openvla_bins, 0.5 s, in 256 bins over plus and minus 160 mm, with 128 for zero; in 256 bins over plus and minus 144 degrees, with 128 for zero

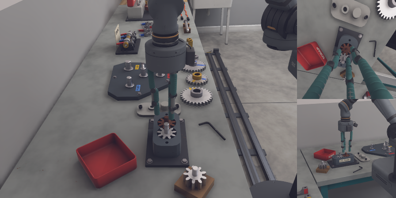R 51 31 730, 5 84 53, 54 -47 70, 37. Camera 520, -5 -84 -54

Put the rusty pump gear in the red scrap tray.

129 144 139 128 128 128 49
